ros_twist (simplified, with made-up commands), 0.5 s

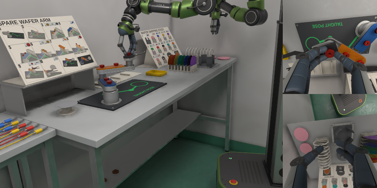R 263 -462 230, 0 0 -100, 37 93 0, 31, tips 0 -25 145, 12 24 146, -12 24 147. L 704 256 208, -1 -1 -100, 52 86 -1, 15, tips 0 18 145, 12 -15 147, -12 -13 146. Base. Camera 299 1546 403, 25 -92 -30, -97 -24 -6

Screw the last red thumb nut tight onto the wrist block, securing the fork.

right_twist: {linear: {x: 0.000, y: 0.000, z: 0.000}, angular: {x: 0.00, y: 0.00, z: 0.00}}
right_gripper: {position: 0.031}
right_thumb: {thumb_x: 0.000, thumb_y: 0.000, thumb_z: 0.000}
right_index: {index_x: 0.000, index_y: 0.000, index_z: 0.000}
right_middle: {middle_x: 0.000, middle_y: 0.000, middle_z: 0.000}
left_twist: {linear: {x: 0.001, y: -0.001, z: 0.002}, angular: {x: 0.02, y: -0.01, z: -1.15}}
left_gripper: {position: 0.001}
left_thumb: {thumb_x: 0.000, thumb_y: -0.001, thumb_z: 0.000}
left_index: {index_x: 0.000, index_y: 0.002, index_z: -0.002}
left_middle: {middle_x: 0.000, middle_y: 0.000, middle_z: 0.000}
cmd_vel: {linear: {x: 0.000, y: 0.000}, angular: {z: 0.000}}
